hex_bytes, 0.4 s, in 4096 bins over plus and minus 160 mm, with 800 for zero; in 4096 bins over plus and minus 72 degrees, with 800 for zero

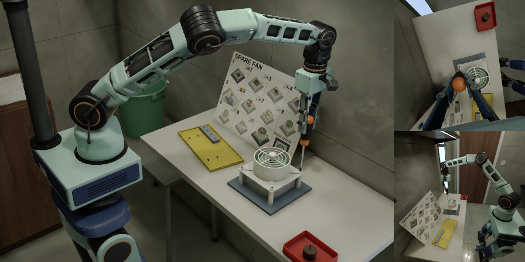R 331 701 1139, 1 100 -1, -78 0 -63, 29. Base. Camera 955, 0 54 84, 100 0 0

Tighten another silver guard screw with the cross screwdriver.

80B7FE8017E57EDDBAFD3800800800
